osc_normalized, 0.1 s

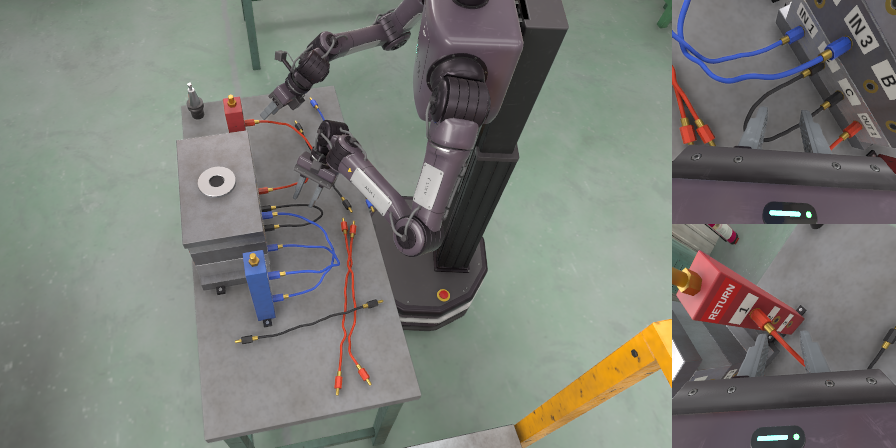R 523 -52 212, 62 5 -78, -43 -81 -39, 38. L 409 178 121, 36 40 -84, 90 -40 19, 38. Base. Camera 301 1028 1348, 1 -53 -85, -100 -5 1

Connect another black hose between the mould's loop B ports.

[0.000, 0.006, 0.000, -0.004, 0.000, 0.000, 0.31, 0.000, 0.005, -0.001, -0.004, 0.000, 0.000, 0.30, 0.000, -0.069, 0.016]
